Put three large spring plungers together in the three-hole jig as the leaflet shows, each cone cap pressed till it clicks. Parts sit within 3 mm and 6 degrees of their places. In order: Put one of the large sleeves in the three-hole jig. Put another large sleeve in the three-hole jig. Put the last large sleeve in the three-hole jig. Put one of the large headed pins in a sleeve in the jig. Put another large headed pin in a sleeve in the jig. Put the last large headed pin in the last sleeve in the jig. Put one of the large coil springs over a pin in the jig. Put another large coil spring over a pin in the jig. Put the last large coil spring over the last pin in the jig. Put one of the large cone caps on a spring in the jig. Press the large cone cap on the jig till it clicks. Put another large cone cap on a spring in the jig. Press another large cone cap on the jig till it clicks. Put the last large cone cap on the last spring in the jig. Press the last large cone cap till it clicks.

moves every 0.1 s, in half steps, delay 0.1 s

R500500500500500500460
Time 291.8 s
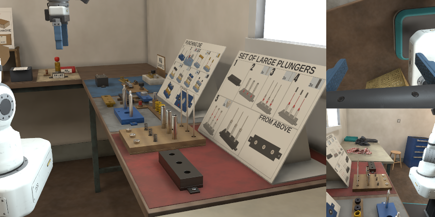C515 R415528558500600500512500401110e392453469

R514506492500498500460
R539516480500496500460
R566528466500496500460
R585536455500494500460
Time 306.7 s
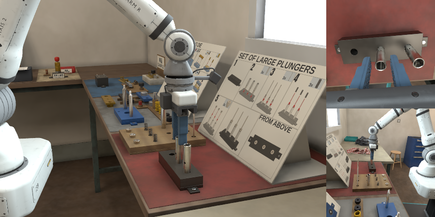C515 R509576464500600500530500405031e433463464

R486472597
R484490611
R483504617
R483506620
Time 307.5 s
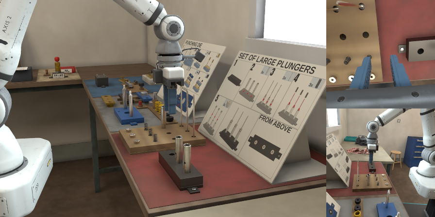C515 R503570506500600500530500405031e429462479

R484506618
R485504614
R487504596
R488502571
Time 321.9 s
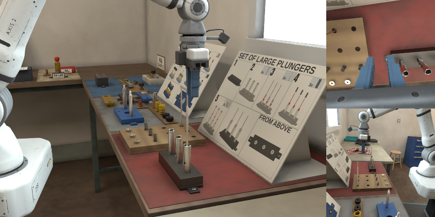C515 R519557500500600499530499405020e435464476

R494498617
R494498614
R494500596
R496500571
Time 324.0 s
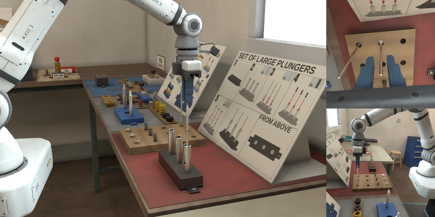C515 R518569531500600500530500405020e443471491

R500500500500500500500
hold
hold
hold
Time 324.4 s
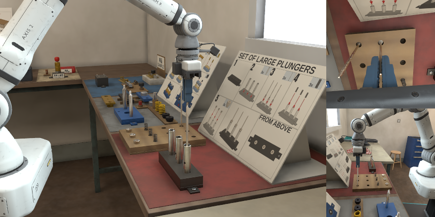C515 R518569531500600500530500405004e443471491

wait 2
R500474500
R499448494
R495428471
R494428442
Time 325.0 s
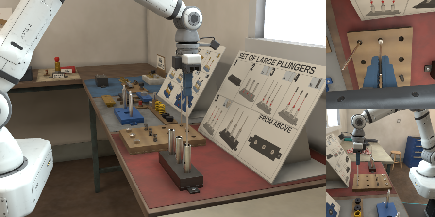C515 R517562530500600500530500405004e441470490

R490440415
R487456402
R485466396
R486466394
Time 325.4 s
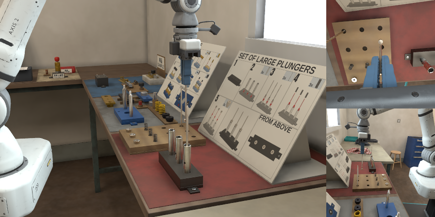C515 R515551512500600501530500405004e434464482

R486466394
R486468394
R486470394
R488474393
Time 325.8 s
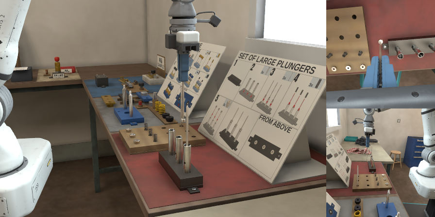C515 R513545491500600501530501405004e426460473

R488478393
R488484395
R489490413
R491498435
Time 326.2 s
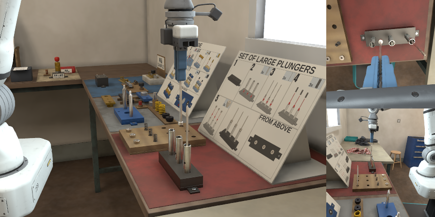C515 R510540469500600501530501405004e420458467

R495500466
hold
hold
hold
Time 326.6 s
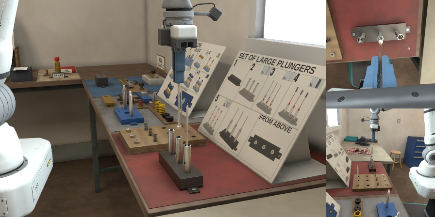C515 R509540463500600500530500405004e419457465

R500516500
R500534500
R500542500
R500540500
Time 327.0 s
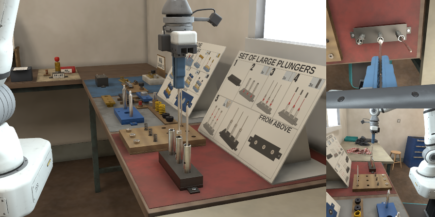C515 R509545463500600500530500405004e420457465

R499550502
R500564500
R500560500
R500542500
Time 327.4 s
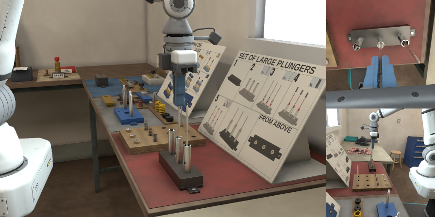C515 R509556463500600500530500405004e424459464

R500518500
R500506500
R500500500
hold
R500500500500500500516
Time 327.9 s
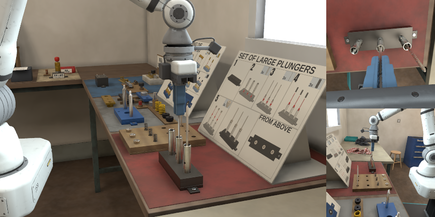C515 R509560463500600500530500405004e426459464

hold
hold
hold
hold
hold
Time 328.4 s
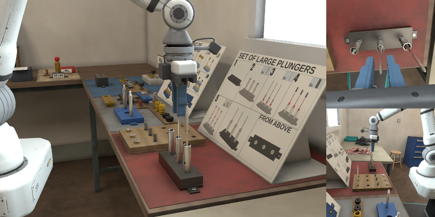C515 R509560463500600500530500405020e426459464

R503498502
R524492511
R545486526
R542488560
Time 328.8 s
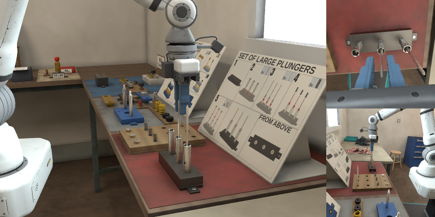C515 R512559464500600500530500405020e427460465

R524490593
R505492615
R497496617
R494500617
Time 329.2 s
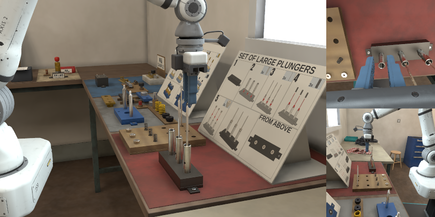C515 R517557483500600500530500405020e432462470

R492500618
R493498619
R494496617
R493498616
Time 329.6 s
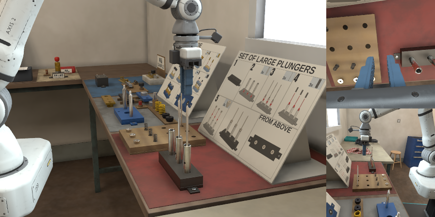C515 R515557508500600499530499405020e433463478

R493500616
R494498617
R495498613
R494498596
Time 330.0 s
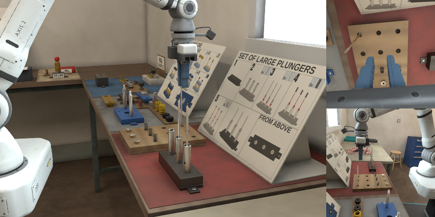C515 R514557531500600499530499405020e436467488

R496500571
R497500538
R499500513
hold
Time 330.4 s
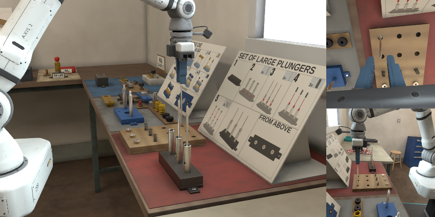C515 R513557544500600500530500405020e439470495

hold
hold
hold
R500516500
R500536500
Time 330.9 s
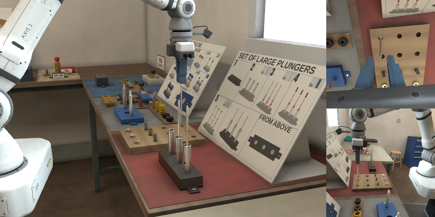C515 R513557544500600500530500405020e439470495

R500550500
R500550500
R500540500
R500528500
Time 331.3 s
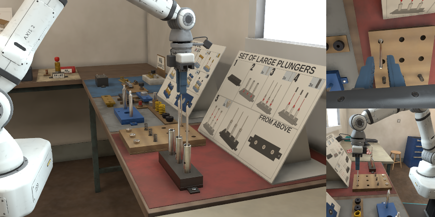C515 R514566544500600500530500405020e441472497

R498514499
hold
R500500500
R500500500500500500480
R500500500
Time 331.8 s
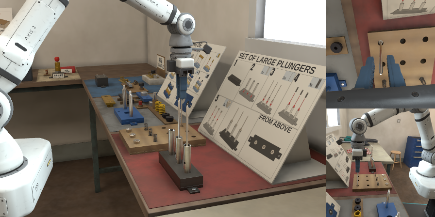C515 R514569544500600500530500405020e442473497

hold
hold
hold
hold
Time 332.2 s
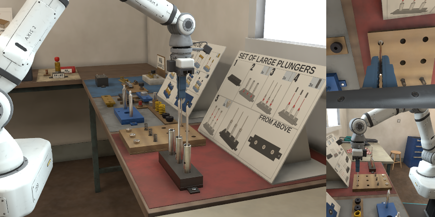C515 R514569544500600500530500405004e442473497

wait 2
R500474500
R499448494
R497428472
R491428442
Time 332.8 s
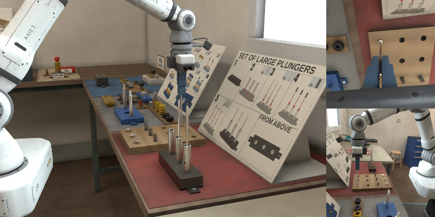C515 R514564544500600500530500405004e440472496

R490440415
R488456403
R487466397
R485468396
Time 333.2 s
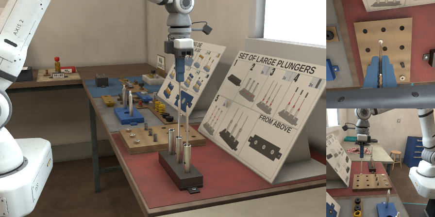C515 R512552529500600501530500405004e433465487

R484466395
R486468394
R486470394
R486474394
